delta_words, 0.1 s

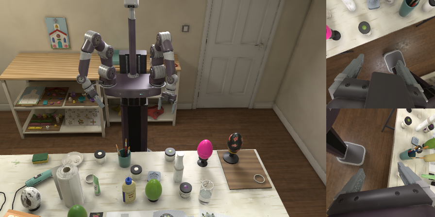R -385 1116 1528, 52 84 -15, 37 -38 -85, 94. L 74 1117 1493, -14 94 -30, -89 1 45, 94. Base. Camera 1407, 3 59 80, 100 -5 0

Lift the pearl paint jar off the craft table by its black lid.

R right 1 tipaway 0 L right 1 tipaway 0 B496489500
